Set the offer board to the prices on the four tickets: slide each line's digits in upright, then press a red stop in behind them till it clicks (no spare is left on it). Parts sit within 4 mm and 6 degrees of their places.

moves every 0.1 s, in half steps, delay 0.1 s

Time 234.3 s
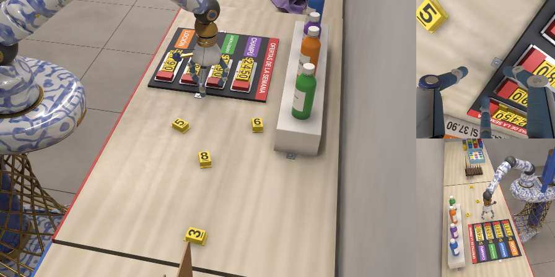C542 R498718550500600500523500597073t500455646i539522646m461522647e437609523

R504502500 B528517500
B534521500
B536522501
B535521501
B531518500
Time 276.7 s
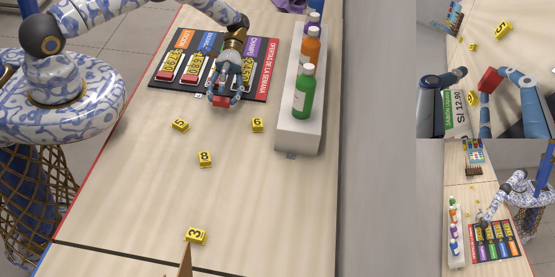C542 R509721537480548415511588547061t500455647i533515650m469515650e463642560

hold
R500500500
hold
R500500500
R500512500
R499524498
R499526498
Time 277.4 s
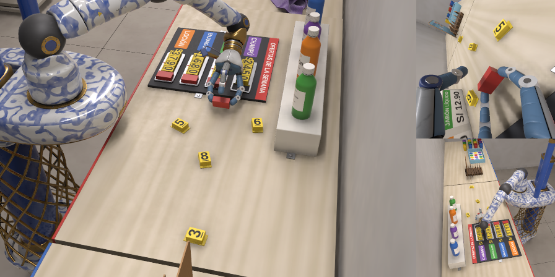C542 R509722537480548415511588547061t500455647i533515650m469515650e463645560

R500522500
R500516500
R500508500
R500504500
hold
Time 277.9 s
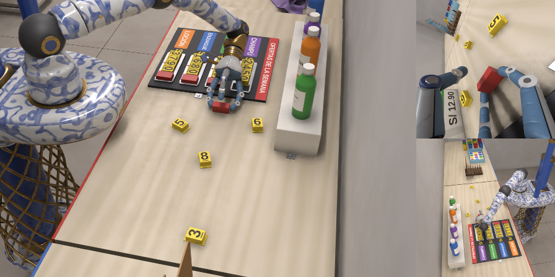C542 R509727538480548415511588547061t500455647i533515650m470514650e464648560

hold
hold
R499500498i494499499m506500499
R499498498i500500501m501500500
R499494498t500499500i501501500m499501500
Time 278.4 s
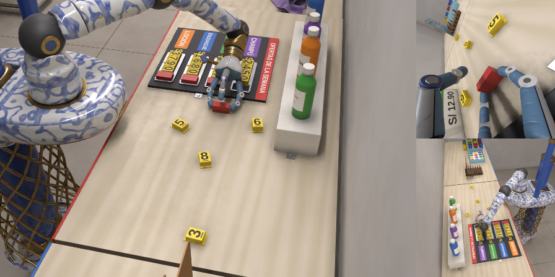C542 R509727538480548415511587547061t500455647i533514650m469513650e464648560

R499492498t500498500i501501500m499501500
Rt500497500i501502499m498502500
Rt500496500i502502499m498502499
Rt500492500i506506498m493506498
Rt500494500i507507498m492507498
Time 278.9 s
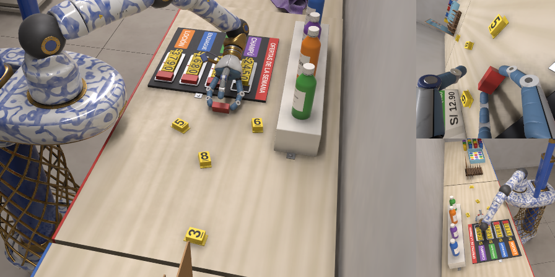C542 R509726537480548415511588547067t500451647i536516649m467516650e464647560

Rt500498500i504506498m493506498
R500492500t500502499i501503498m497504498
R500474500t500504500i499501499m500502499
R499458498504500498500t500504500
R498448494512500497500t500504500i499500500
